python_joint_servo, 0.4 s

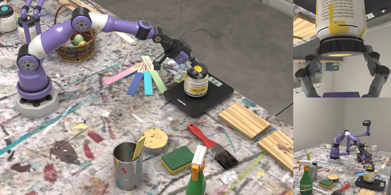R joints -8 47 65 1 24 0, 564 78 127, 69 9 -72, -14 99 -1, 69. Camera 461 -1284 1173, -4 75 -66, 100 6 0
arm.servo_j([-0.142, 0.816, 1.138, 0.011, 0.425, -0.004])
arm.gripper.move(0.069)

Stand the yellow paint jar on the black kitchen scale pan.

arm.servo_j([-0.141, 0.839, 1.154, 0.006, 0.384, 0.001])
arm.gripper.move(0.060)
